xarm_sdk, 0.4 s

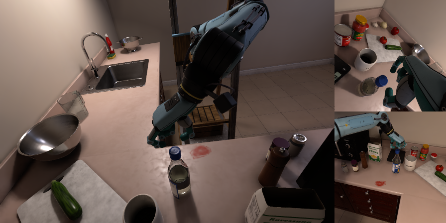R 948 -287 253, 0 0 -100, 14 -99 0, 24, tips 13 20 106, 20 74 107, 6 44 65, -10 43 56, -22 42 52. Camera 1224 -267 582, -78 -6 -62, 3 99 -14
arm.set_servo_cartesian([948.2, -286.5, 253.1, -179.9, -0.1, 7.8])
arm.set_gripper_position(210)
arm.move_thumb(13.3, 20.2, 105.5)
arm.move_index(20.2, 73.6, 106.9)
arm.move_middle(6.4, 44.3, 64.6)
arm.move_ring(-10.0, 43.0, 56.2)
arm.move_little(-21.9, 41.7, 51.7)

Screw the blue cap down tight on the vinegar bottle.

arm.set_servo_cartesian([921.7, -278.4, 315.9, -179.9, -0.1, 7.8])
arm.set_gripper_position(349)
arm.move_thumb(14.6, 9.5, 116.9)
arm.move_index(15.3, 85.7, 118.6)
arm.move_middle(6.4, 44.0, 73.2)
arm.move_ring(-9.9, 40.2, 65.2)
arm.move_little(-21.1, 39.3, 57.5)
